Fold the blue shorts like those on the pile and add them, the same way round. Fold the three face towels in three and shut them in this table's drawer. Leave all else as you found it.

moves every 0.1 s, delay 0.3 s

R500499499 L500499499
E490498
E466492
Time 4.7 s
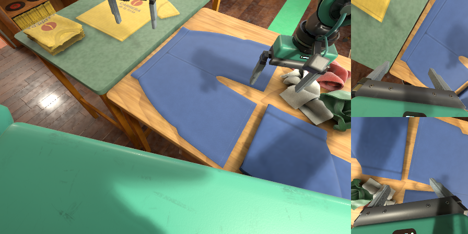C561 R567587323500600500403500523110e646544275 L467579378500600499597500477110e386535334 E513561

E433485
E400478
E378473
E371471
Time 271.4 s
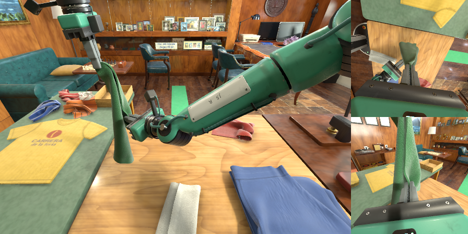C532 R459573366426523562560481578003e572504311 L444534367511599504499496600003e388498288 E500532

R526492512496495488500 L506504514504501496500
R525492513497495488500 L505504515504501496500
R525492513497495488500 L506504515504501497500
R525492514497495488500 L507505516504500497500
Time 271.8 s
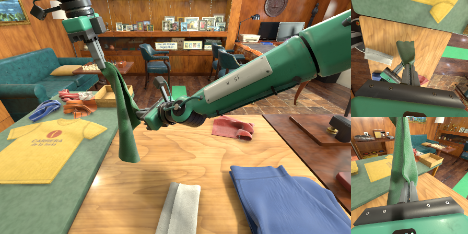C532 R471570372427541555549475584003e578497304 L445535374517598510500490600003e387501291 E500532

R524491515497495488500 L507505516504500496500e506505509
R523491516497495488500 L507505517504501496500
R522491516497495488500 L506505517504501497500
R522491517497495488500 L507506517503501497500
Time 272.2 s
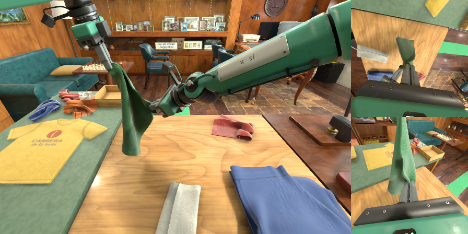C532 R479567378431554548539471588003e581493299 L448538380522597514500486599003e389503294 E500532

R522491518497496489500 L508507518503500497500
R520491519497496490500e500508509 L508508518503500498500
R519492519498496490500e504514514 L508508519503500498500
R520492520498496490500e505518517 L509508519502501498500
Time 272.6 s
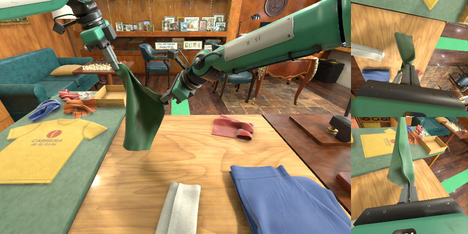C532 R489563386439568541527470591003e581492298 L450541388526595517500482598003e391506298 E500532

R520492521498496490500e503521519 L510509519502501498500
R518492522497496490500e501524521 L510509519503500498500
R517492522498496491500e498525522 L510510519503500498500
R517491522498496491500e492524520 L509509520503500498500
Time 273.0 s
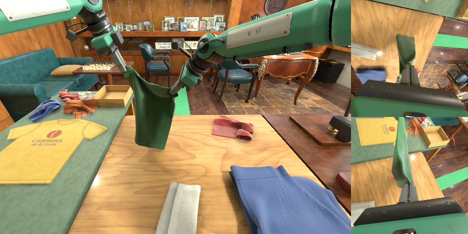C532 R497560395447578535517470594003e583498304 L454545397529594520500479598003e395509304 E500532

R516491522498497491500e485521518 L509510520502500498500
R515491522498497491500e481522519 L510510520502500498500
R514492522498497492500e478522519 L510510519
R512494518498497493500 L508508516502500499500
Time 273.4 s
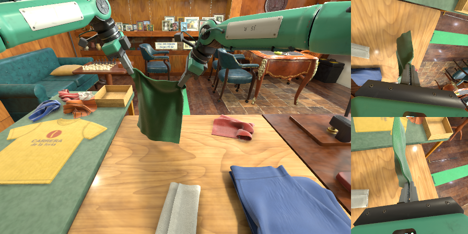C532 R504557405457586529508472596003e580507311 L458549406532592522500477597003e401514309 E500532

R509495512499498495500 L506505511502501499500
R504496505 L503502504
L502499499501500500500
hold
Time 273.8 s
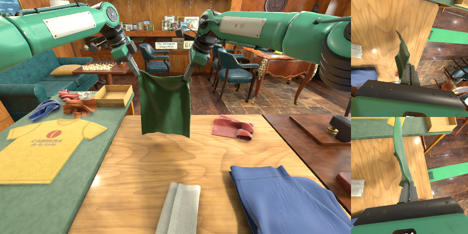C532 R509554413465590524501474597003e572513316 L461554413534591524500475597003e407518314 E500532

R501499498 L500499498501500500500
hold
L500499499
hold
